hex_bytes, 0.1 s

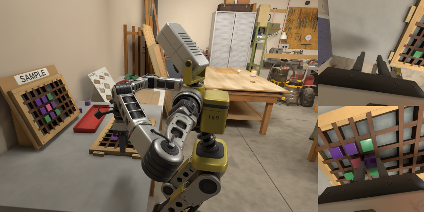R -153 476 954, 0 100 1, 8 -1 100, 31. L -118 405 645, 0 100 0, 6 0 100, 35. Base. Camera 536, 1 35 94, 100 -3 0

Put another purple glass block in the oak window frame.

8017FF8168057ED7F1FFF800800800800800800AEE800800800
